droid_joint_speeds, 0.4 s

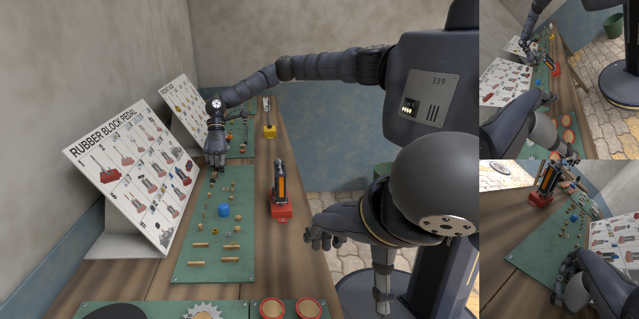R joints 82 67 -101 78 128 -57 -76, 529 -375 3, 0 0 -100, 33 95 0, 9, tips 17 30 107, 18 64 108, 6 43 74, -10 41 66, -22 39 59. L joints 53 48 -30 92 100 -102 -59, 496 264 141, 1 0 -100, 11 99 0, 96, tips 15 12 123, 21 -106 124, 4 -106 125, -13 -107 122, -28 -104 102. Torso joints 638. Base. Camera 708 494 447, -24 -87 -42, -95 30 -7

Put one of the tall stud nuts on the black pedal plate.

[0.00, 0.00, 0.00, 0.00, 0.00, 0.00, 0.00, 0.99, 0.000, 0.012, 0.000, 0.002, -0.011, 0.000, 0.000, 0.000, 0.000, 0.000, 0.000, 0.000, 0.000, 0.000, 0.000, 0.00, 0.00, 0.00, 0.00, 0.00, 0.00, 0.00, 0.00, 0.000, 0.000, 0.000, 0.000, 0.000, 0.000, 0.000, 0.000, 0.000, 0.000, 0.000, 0.000, 0.000, 0.000, 0.000, 0.000, 0.000, 0.000, 0.000]
